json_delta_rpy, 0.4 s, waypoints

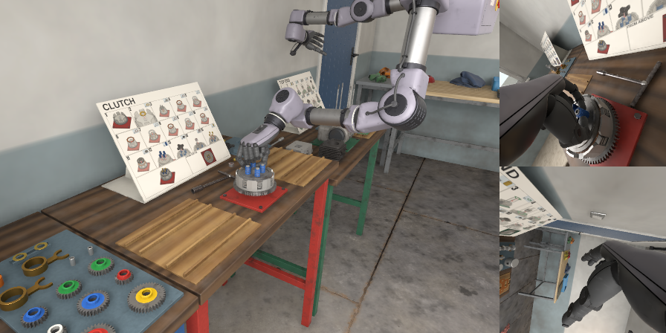R 643 -365 338, -59 -67 -45, 68 -71 16, 96, tips 15 -12 123, 26 105 124, 5 106 125, -16 106 122, -40 102 103. L 329 525 76, -13 17 -98, -37 -92 -11, 4, tips 15 -32 108, 22 -56 109, 5 -45 62, -12 -43 55, -28 -40 51. Base. Camera -267 1234 492, 60 -70 -40, -75 -66 2

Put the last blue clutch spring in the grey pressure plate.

{"right": {"position": {"x": 0.1, "y": 0.0, "z": 0.1}, "thumb": {"thumb_x": 0.0, "thumb_y": 0.1, "thumb_z": 0.0}, "index": {"index_x": 0.0, "index_y": -0.1, "index_z": 0.0}}, "left": {"position": {"x": -1.2, "y": -0.1, "z": -1.6}, "grip": 0.00, "thumb": {"thumb_x": 1.4, "thumb_y": -8.2, "thumb_z": -3.2}, "index": {"index_x": -0.9, "index_y": 8.4, "index_z": -4.7}, "ring": {"ring_x": 0.2, "ring_y": 0.8, "ring_z": 0.6}, "little": {"little_x": 0.2, "little_y": -0.1, "little_z": -0.1}}}
